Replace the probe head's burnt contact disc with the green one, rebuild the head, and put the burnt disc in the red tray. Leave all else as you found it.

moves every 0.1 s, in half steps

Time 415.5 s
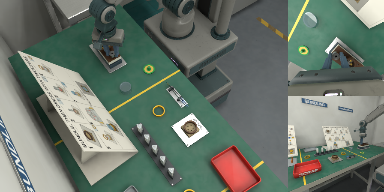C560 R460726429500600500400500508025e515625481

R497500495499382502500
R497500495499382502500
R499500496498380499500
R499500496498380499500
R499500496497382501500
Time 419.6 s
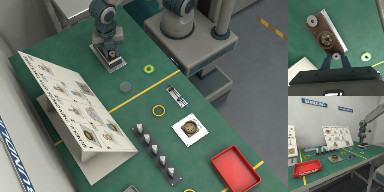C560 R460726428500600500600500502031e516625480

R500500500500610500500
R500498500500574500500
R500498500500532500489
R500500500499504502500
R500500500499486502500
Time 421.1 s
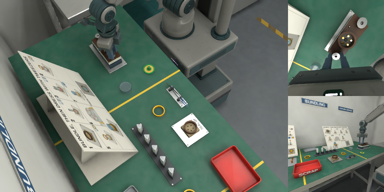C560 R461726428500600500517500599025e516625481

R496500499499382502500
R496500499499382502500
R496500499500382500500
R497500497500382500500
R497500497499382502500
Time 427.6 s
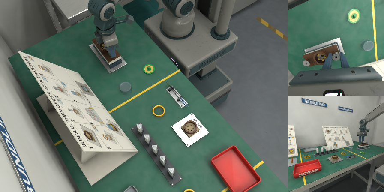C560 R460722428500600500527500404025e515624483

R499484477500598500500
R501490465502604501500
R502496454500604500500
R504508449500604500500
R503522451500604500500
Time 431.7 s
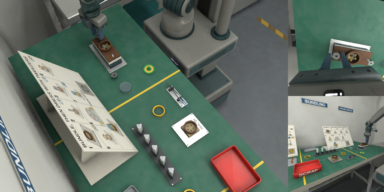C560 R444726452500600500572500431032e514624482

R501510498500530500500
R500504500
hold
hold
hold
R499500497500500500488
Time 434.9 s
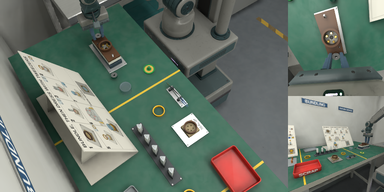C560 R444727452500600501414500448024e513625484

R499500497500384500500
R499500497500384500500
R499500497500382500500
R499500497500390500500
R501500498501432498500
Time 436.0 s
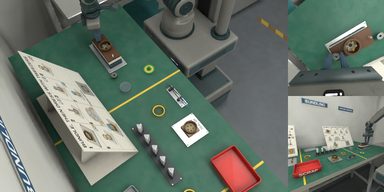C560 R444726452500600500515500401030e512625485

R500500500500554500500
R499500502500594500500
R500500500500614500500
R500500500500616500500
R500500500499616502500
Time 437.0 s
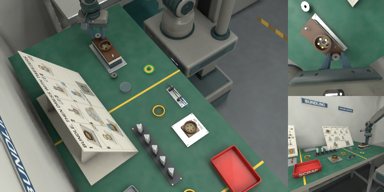C560 R444727452500600500402500519031e513625484

R500500500500616500500
R500500500500618500500e505500491
R500500500499618502500
R501500498499616502500
R499500502498616499500
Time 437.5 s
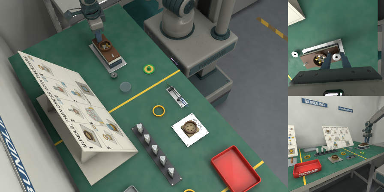C560 R444727452499600501472499596031e513625483

R499500502498616499500
R500500500500616500500
R500500500500616500500
R500500500499616502500
R500500500499616502500
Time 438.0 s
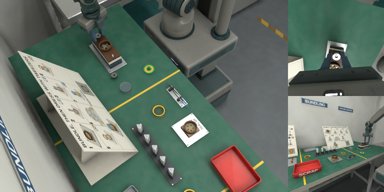C560 R444727452500600500572500570031e514625482

R500498500500616500500
R500500500500616500500
R500500500500616500500
R500500500499616502500
R500500500499616502500
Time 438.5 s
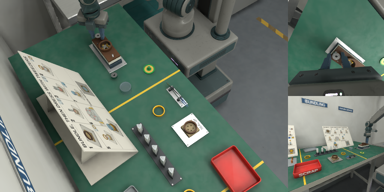C560 R444727452500600500595500468031e514625481

R500500500499610502500
R500500500500572500500
R500500500500530500489
R500500500500504500500
R500500500500486500500
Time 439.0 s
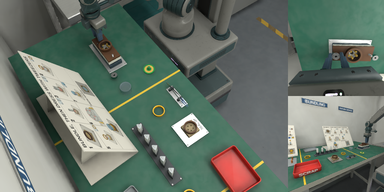C560 R444727452500600500565500424024e514625481

R500500500500446500500
R500500500500404500494
R499500502501386498500
R499500502501382498500
R499500502500382500500
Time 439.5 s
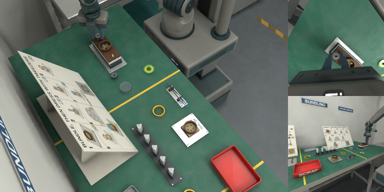C560 R444727452500600500600500496024e514625482

R497500501500382500500
R497500501500382500500
R497500501500382500500
R496500501502382501500
R496500501502382501500
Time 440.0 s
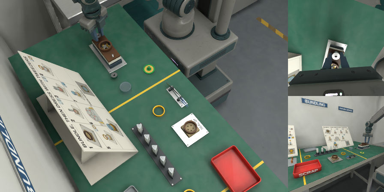C560 R444726452500600500549500587024e514625483

R496500501502382501500
R496500501502382501500
R494500498502382501500
R494500498502382501500
R494500498500382500500
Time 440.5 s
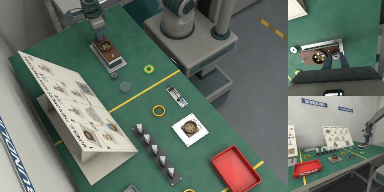C560 R444726452500600500444500583024e513625483

R495500496500382500500
R495500496500382500500
R497500497500382500500
R497500497499382502500
R497500495500382500500
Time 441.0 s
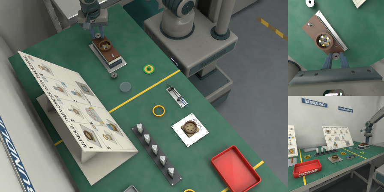C560 R444726453500600501401500487024e513625484

R497500495500380500500
R499500496498380499500
R499500496498382499500
R501500496498382499500
R501500496500382500500
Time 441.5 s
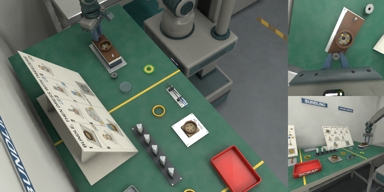C560 R444726452500600500468500405024e513625484

R501500498500390500500
R501500498500430500500
hold
hold
hold
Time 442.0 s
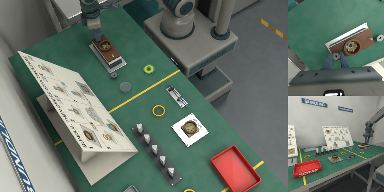C560 R444726452499600500520500402024e513625485

R501500498501504498510
R501500498500516500507
R500500500500554500500
R501498503500594500500
R500500500500614500500
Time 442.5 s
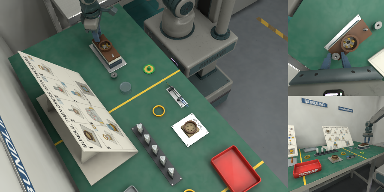C560 R444726452500600500482500402031e513625485

R501500498500618500500
R500500500500618500500
R499500502500618500500
R500500500499618502500
R500500500499616502500
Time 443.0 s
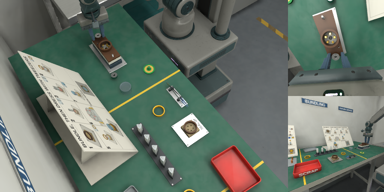C560 R444726452500600500404500472031e513625484

R500500500500616500500
R500500500500618500500
R500500500500618500500
R500500500500616500500
R499500502498618499500
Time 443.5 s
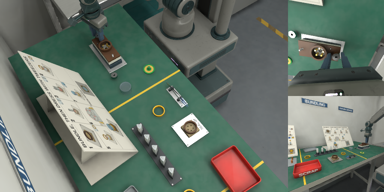C560 R444726452500600501431499573031e513625484

R500500500497618501500
R500498500499616502500
R500500500500616500500
R500500500500618500500
R500500500500618500500
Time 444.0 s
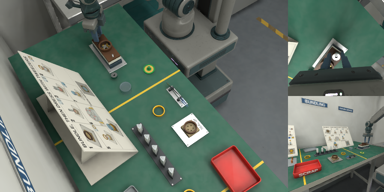C560 R444726452500600500534500594031e513625483

R500500500500618500500
R500500500498618499500
R500500500499618502500e505500491
R500500500499616502500
R501500498500616500500
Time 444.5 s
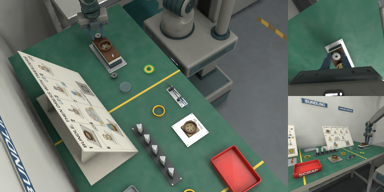C560 R444726452500600500599500513031e514625482

R499500502500618500500
R500500500499618502500
R500500500499610502500
R500500500500572500500
R500500500500530500489
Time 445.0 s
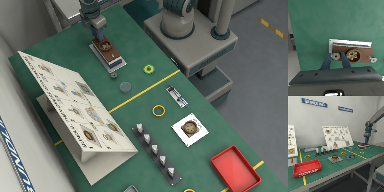C560 R444726452500600500567500426031e514625481

R500500500500504500500
R500500500500486500500
R500500500500446500500
R500500500500404500500
R499500502500386500494
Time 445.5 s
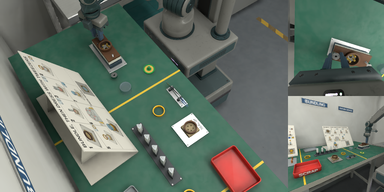C560 R444726452500600500589500453025e514625481

R499500502501382498500
R499500502501382498500
R497500501500382500500
R497500501500382500500
R497500501500382500500
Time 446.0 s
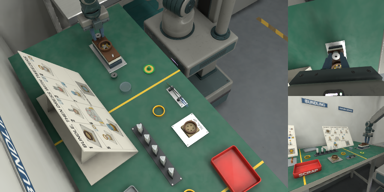C560 R444726452500600500581500558024e514625482

R496500501502382501500
R496500501502382501500
R496500501500382500500
R496500499500382500500
R494500498502382501500
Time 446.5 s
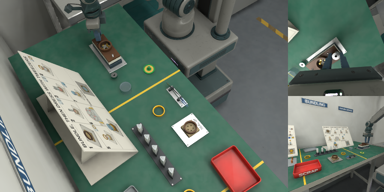C560 R444726452500600500484500599024e514625483

R494500498502382501500
R494500498500382500500
R495500496500382500500
R495500496499382502500
R497500497499380502500
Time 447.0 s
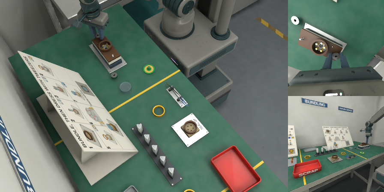C560 R444726453500600501405500531024e513625484

R497500497500380500500
R497500495500382500500
R497500495498382499500
R499500496498382499500
R499500496500382500500
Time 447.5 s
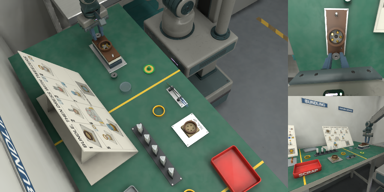C560 R444726452500600500430500428024e513625484

R499500496500382500500
R501500498500382500500
R501500498500390500500
R501500498501430498500
hold
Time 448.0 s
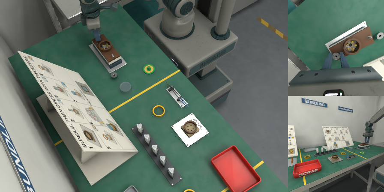C560 R444726452500600500519500402024e513625485

R501500498500496500500
hold
R501500498500500500510
R501500498500504500507
R500500500500516500500
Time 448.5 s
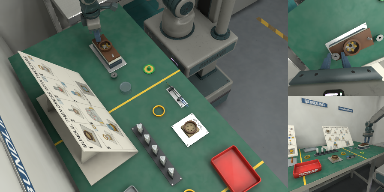C560 R444726452500600500518500402031e513625485

R499500502500556500500
R500500500500594500500
R501500498500612500500
R500500500500618500500
R499500502499618502500
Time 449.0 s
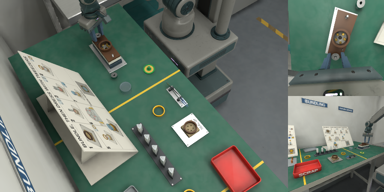C560 R444726452500600500433500426031e513625484

R500500500499618502500
R500498500500618500500
R500500500500616500500
R500500500500616500500
R499500502500618500500
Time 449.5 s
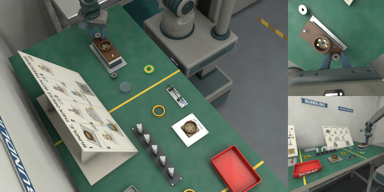C560 R444726452500600500403500526031e513625484

R500500500500618500500
R500500500499618502500
R500500500499618502500
R500500500498616499500
R500500500498616499500
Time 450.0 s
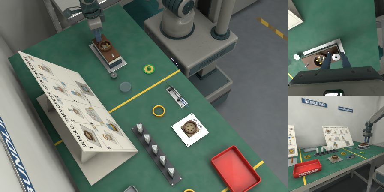C560 R444726452500600500479500598031e513625483

R500500500500618500500
R500500500500618500500
R500500500500618500500
R500500500499618502500
R500500500499618502500
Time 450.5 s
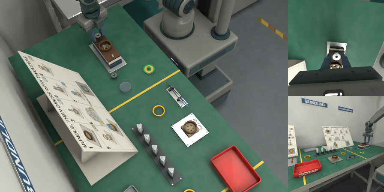C560 R444726452500600500578500562031e513625483

R500500500500616500500
R500500500500616500500
R500500500499618502500
R502498501499618502500
R500498500499618502500
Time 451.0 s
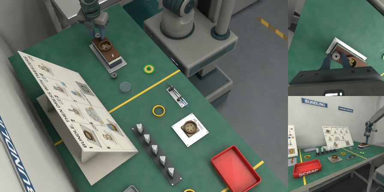C560 R444726452500600500591500458031e514625482

R500500500500610500500
R500500500498572499500e503500490
R500500500500530500489
R500500500500504500500
R500500500500488500500
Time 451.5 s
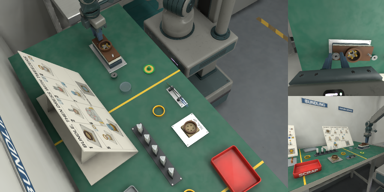C560 R444726452500600500566500424025e514625481

R500500500500446500500
R500500500500404500494
R500500500500384500500
R499500502500382500500
R499500502500382500500
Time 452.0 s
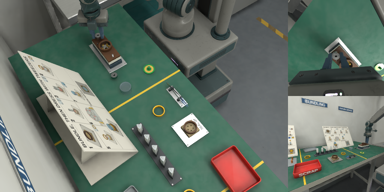C560 R444726452500600500600500507024e514624482

R497500501502382501500
R497500501502382501500
R497500501500382500500
R496500501500382500500
R496500501502382501500
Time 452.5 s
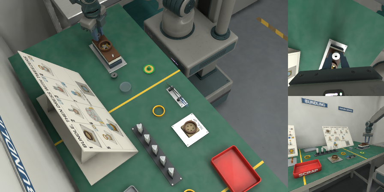C560 R444726452500600500539500592024e514624483

R496500501502382501500
R496500499500382500500
R496500499500382500500
R496500499502382501500
R494500498502382501500
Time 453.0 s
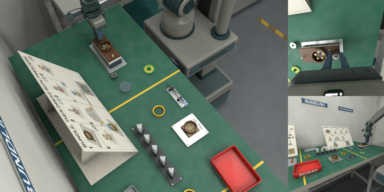C560 R444726452500600500435500576024e514624483

R497500497500382500500
R497500497500382500500
R497502497499380502500
R497502497500380500500
R497502497500382500500
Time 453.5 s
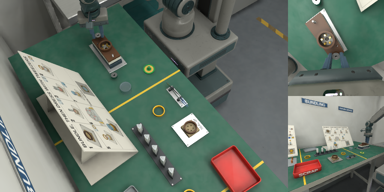C560 R444726452500600501403500475024e513624484

R499500497498382499500
R499500496498382499500
R499500496500382500500
R499502497500382500500
R501502498500382500500
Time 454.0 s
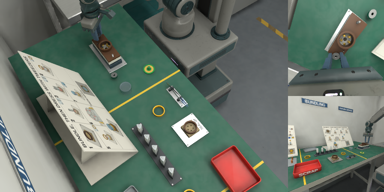C560 R444726452500600500478500402024e513624484

R501500498500390500500
R501502498500430500500
R501502498500474500500
hold
hold
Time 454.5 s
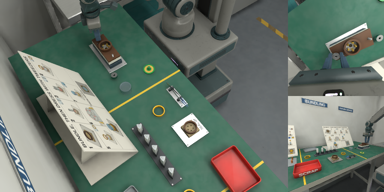C560 R444726452499600500521500402024e513624485

R501502498500506500510
R501502498500516500507
R500500500500550500500
R499500502500586500500
R500500500500602500500
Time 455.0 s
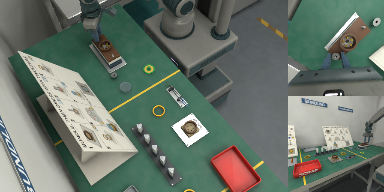C560 R444726452500600500475500403031e513624484

R500500500500604500500
R500498500500604500500
R500500500500606500500
R500500500499606502500
R500500500499604502500
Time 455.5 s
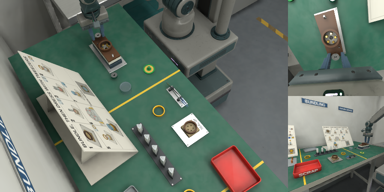C560 R444726452499600500406499467031e513624484

R500500500500604500500
R500500500498606499500
R500500500500606500500
R500500500500604500500
R500500500500604500500
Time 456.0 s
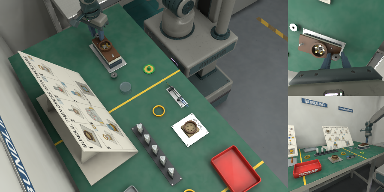C560 R444726452500600500420500560031e513624484

R500500500500606500500
R500500500500606500500
R500500500499598502500
R500500500499564502500
R500500500500528500489
